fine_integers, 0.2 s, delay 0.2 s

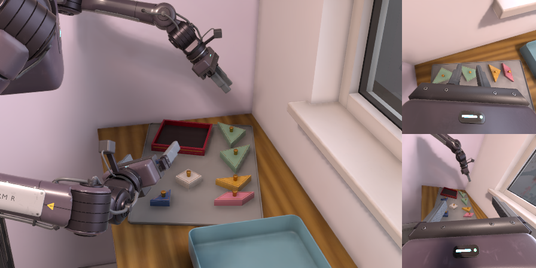R 298 -157 345, 54 84 -7, 78 -46 43, 110. L 618 309 267, 62 -25 -74, -41 -91 -4, 33. Base. Camera 136 -1140 959, 23 84 -49, 97 -26 1
29758,-15653,34483,-15424,-13678,-18445,11000,61792,30874,26710,27639,-6065,10751,3300,0,0,0

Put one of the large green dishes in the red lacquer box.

29784,-15685,34469,-15408,-13675,-18458,11000,63495,29940,27459,27024,-8087,8924,3300,-2,6,-2
